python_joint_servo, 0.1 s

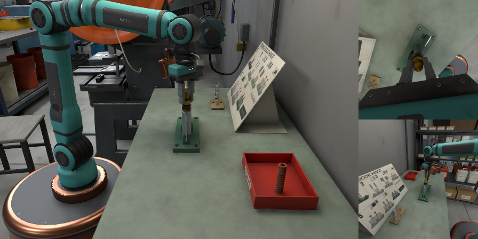R joints 23 -2 99 0 82 -155, 593 -227 161, 0 0 -100, -74 -67 0, 26. Camera 609 -1116 498, -4 91 -42, 100 4 -2
arm.servo_j([0.403, -0.030, 1.736, -0.001, 1.435, -2.711])
arm.gripper.move(0.026)

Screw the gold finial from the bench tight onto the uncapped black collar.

arm.servo_j([0.404, -0.029, 1.736, 0.000, 1.436, -2.087])
arm.gripper.move(0.000)
